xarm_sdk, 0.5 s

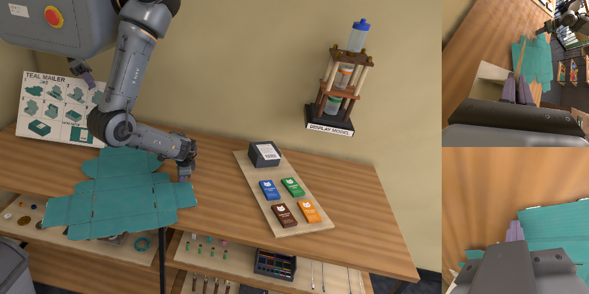R 183 -279 15, 19 10 -98, -86 -46 -21, 0. L 388 247 248, -26 -69 -68, -83 -20 52, 9. Base. Camera -681 -597 836, 81 16 -57, 26 -96 10
right.set_servo_cartesian([183.0, -279.2, 15.1, -167.7, 0.2, -62.1])
right.set_gripper_position(0)
left.set_servo_cartesian([388.5, 246.9, 247.7, 142.6, -31.6, -54.7])
left.set_gripper_position(82)
base.move(0.0, 0.0, 0.0)

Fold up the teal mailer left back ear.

right.set_servo_cartesian([182.1, -279.9, 15.0, -167.9, 0.1, -62.2])
left.set_servo_cartesian([389.6, 249.1, 243.7, 143.7, -30.5, -53.3])
left.set_gripper_position(0)
base.move(0.0, -0.1, 0.0)
